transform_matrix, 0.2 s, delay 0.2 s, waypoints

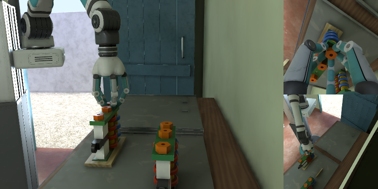R 315 -520 151, 0 0 -100, 67 -74 0, 25, tips 0 -23 147, 19 -6 146, 12 16 146, -11 16 145, -18 -5 145. Base. Camera 213 -1340 358, 24 95 -22, 97 -25 -3
matrix: 0.741 0.671 -0.004 0.315 0.671 -0.741 -0.001 -0.520 -0.004 -0.002 -1.000 0.151; gripper: 0.025; thumb: 0.000 -0.023 0.147; index: 0.019 -0.006 0.146; middle: 0.012 0.016 0.146; ring: -0.011 0.016 0.145; little: -0.018 -0.005 0.145
base: 0.000 0.000 0.000

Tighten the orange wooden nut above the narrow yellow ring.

matrix: 0.993 -0.116 -0.001 0.316 -0.116 -0.993 0.000 -0.520 -0.001 0.000 -1.000 0.152; gripper: 0.010; thumb: 0.000 -0.012 0.142; index: 0.008 -0.005 0.141; middle: 0.004 0.008 0.140; ring: -0.009 0.010 0.143; little: -0.010 -0.005 0.142
base: 0.000 0.001 0.000
